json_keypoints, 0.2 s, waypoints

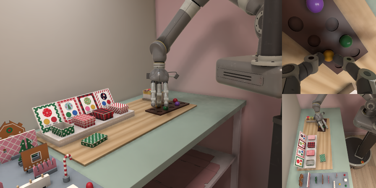R 553 217 45, -12 12 -99, -93 32 15, 16, tips 0 -22 176, 30 118 163, 0 18 178, -30 117 164. Base. Camera -497 637 371, 93 -29 -24, -31 -95 -5
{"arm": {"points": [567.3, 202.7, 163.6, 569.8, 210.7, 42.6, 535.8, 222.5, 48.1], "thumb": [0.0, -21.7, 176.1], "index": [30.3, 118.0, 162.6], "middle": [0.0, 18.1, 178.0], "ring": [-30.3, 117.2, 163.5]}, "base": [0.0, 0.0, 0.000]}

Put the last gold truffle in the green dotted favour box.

{"arm": {"points": [567.5, 202.7, 163.5, 563.1, 213.0, 43.6, 542.8, 220.1, 46.9], "thumb": [0.0, -18.1, 175.2], "index": [30.3, 111.0, 167.6], "middle": [0.0, 13.0, 176.8], "ring": [-30.3, 115.2, 164.5]}}
